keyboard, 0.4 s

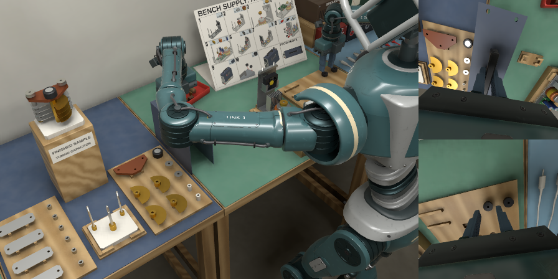R 396 955 1450, 0 100 0, 82 0 57, 34. L -126 843 1077, 0 100 0, 82 0 57, 14. Base. Camera 1001, -3 67 74, 100 4 0

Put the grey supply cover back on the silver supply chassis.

L> d3 r37 x13
